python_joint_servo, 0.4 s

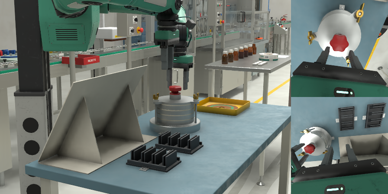R joints 108 73 -113 130 -90 82 -98, 426 -333 270, 0 0 -100, -42 -91 0, 39. L joints 87 -1 -105 90 86 -75 -31, 477 -140 164, 0 0 -100, -83 55 0, 59. Torso joints 788. Base. Camera 342 -1879 477, 0 98 -20, 100 -1 0
right.servo_j([1.879, 1.267, -1.972, 2.276, -1.577, 1.431, -1.715])
right.gripper.move(0.039)
left.servo_j([1.510, -0.026, -1.829, 1.572, 1.507, -1.314, -0.543])
left.gripper.move(0.059)
torso.move(0.788)
base.move(0.000, 0.000, 0.000)

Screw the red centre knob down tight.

right.servo_j([1.896, 1.262, -1.984, 2.277, -1.570, 1.430, -1.713])
left.servo_j([1.517, -0.088, -1.834, 1.537, 1.519, -1.308, -0.517])
torso.move(0.786)
